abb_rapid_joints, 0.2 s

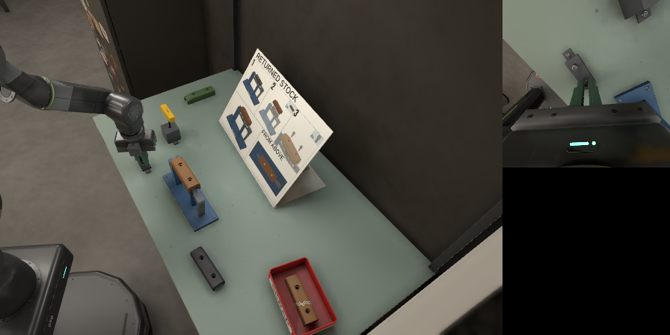R joints -59 41 90 0 48 -32, 364 382 29, 0 0 -100, 100 1 0, 9. Torso joints 394. Base. Camera 640 -331 865, 7 62 -78, 100 -8 2
MoveAbsJ [-59.0,41.3,90.3,0.3,48.3,-31.9], vmax, fine, tool0;
g_MoveTo 8.5;
Set_torso [393.6];
Set_base [0.0,0.0,0.0];

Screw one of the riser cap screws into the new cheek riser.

MoveAbsJ [-58.9,41.4,90.3,0.3,48.3,-31.9], vmax, fine, tool0;
g_MoveTo 0.0;
Set_base [-0.2,0.0,0.0];
